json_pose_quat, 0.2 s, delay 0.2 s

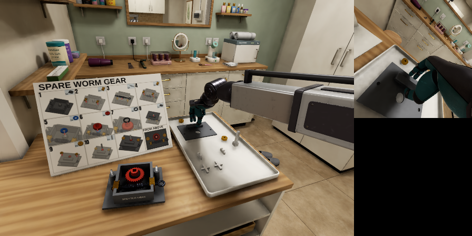R 667 415 881, 0 0 -100, 93 38 0, 34, tips 15 23 122, 24 72 123, 7 72 123, -9 31 78, -19 32 70. Base. Camera -37 476 1297, 87 3 -50, 6 -100 4
{"arm": {"position": [0.667, 0.415, 0.881], "rotation": [0.002, 0.557, 0.830, -0.001], "gripper": 0.034, "thumb": [0.015, 0.023, 0.122], "index": [0.024, 0.072, 0.123], "middle": [0.007, 0.072, 0.123], "ring": [-0.009, 0.031, 0.078], "little": [-0.019, 0.032, 0.070]}, "base": [0.000, 0.000, 0.000]}

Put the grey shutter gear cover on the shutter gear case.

{"arm": {"position": [0.667, 0.415, 0.865], "rotation": [0.003, 0.558, 0.830, 0.001], "middle": [0.006, 0.072, 0.123], "ring": [-0.009, 0.031, 0.077], "little": [-0.018, 0.033, 0.070]}}
